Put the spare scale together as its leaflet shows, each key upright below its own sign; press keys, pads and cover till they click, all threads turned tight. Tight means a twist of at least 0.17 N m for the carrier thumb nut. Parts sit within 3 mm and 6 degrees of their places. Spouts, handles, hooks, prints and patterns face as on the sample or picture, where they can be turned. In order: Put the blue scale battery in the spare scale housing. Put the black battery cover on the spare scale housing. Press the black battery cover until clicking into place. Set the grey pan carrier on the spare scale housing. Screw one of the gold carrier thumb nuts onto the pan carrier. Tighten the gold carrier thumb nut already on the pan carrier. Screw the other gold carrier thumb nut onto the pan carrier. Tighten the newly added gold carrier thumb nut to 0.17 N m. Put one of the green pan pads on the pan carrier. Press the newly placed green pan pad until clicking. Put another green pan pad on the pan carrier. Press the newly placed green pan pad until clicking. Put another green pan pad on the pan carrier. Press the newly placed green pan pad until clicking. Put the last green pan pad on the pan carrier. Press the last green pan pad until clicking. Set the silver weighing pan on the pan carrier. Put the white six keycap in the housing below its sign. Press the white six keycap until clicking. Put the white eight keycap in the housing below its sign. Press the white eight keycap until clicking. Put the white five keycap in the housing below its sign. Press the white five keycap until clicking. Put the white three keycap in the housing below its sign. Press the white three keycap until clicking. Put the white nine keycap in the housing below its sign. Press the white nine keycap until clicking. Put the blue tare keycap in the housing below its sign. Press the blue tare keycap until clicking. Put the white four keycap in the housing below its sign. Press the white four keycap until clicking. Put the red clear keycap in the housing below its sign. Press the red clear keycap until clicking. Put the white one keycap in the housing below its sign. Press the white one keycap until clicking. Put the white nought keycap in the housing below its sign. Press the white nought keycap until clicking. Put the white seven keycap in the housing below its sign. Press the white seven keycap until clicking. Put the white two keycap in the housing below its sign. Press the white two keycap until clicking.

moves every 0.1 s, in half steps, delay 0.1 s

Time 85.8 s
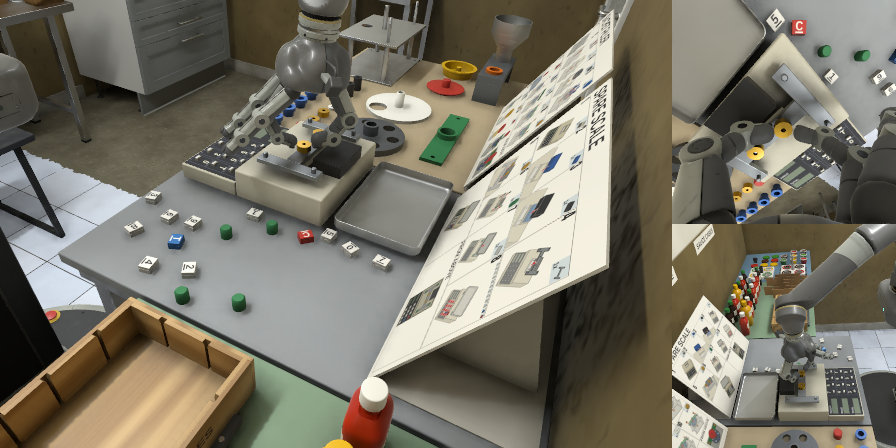C538 R495593419492600496412491453023t500476658i530623658m500522660r470620661e416473426

R500500500500388500500
R500500500500388500500r500501499
R498500502500388500500
R498500500500388500500
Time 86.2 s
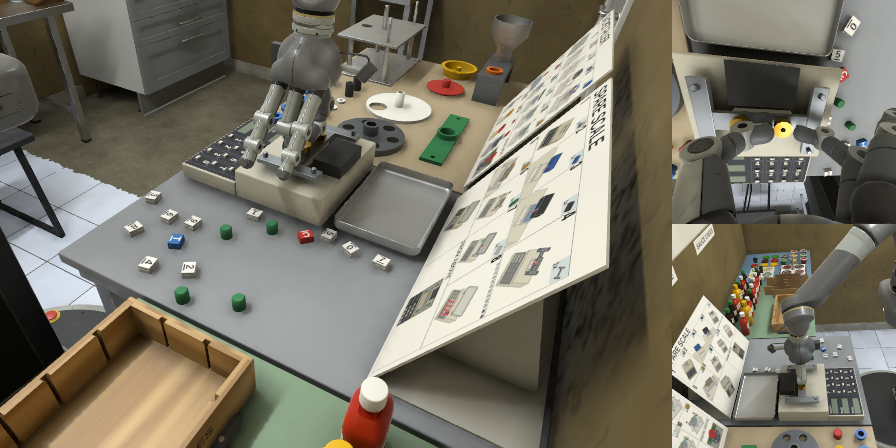C538 R495593419498600491479491403023t500476658i530623658m500522660r470625657e414468420

R498500498500388500500i500502498
R500498498500388500500
R500498500500390500500
R500498500500394500500
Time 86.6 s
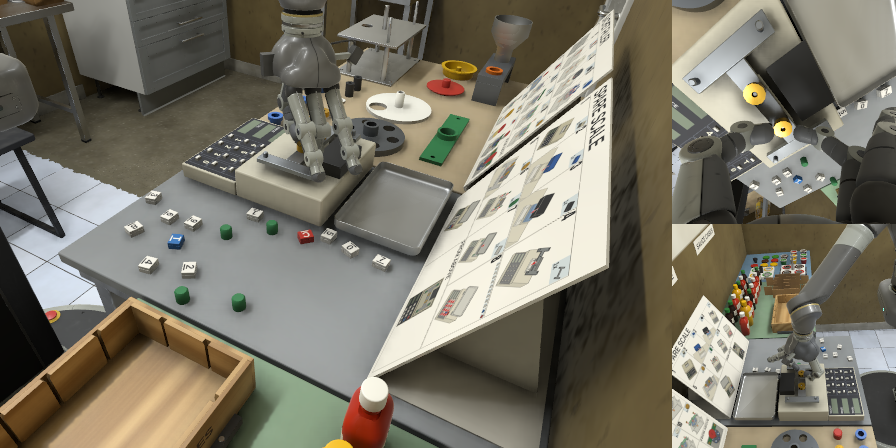C538 R495593419506600492561490421023t500476658i530623659m500522660r470625657e413464411

R498500500502398500500i500503497
R498500500502402500500
R500500498500402500500
R500500498500402500500
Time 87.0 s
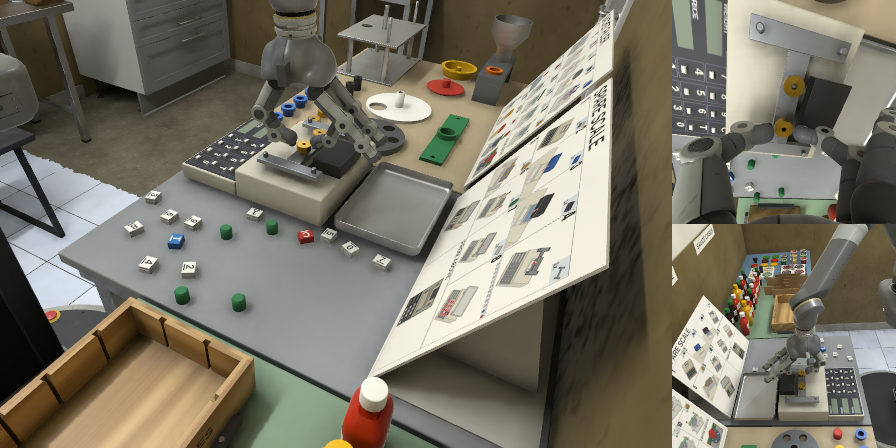C538 R495593419510600499599490488023t500476658i530623659m500522660r470625657e413463400

R500500500502402500500
R500500498502402500500
R500500498500402500500
R500500500500402500500
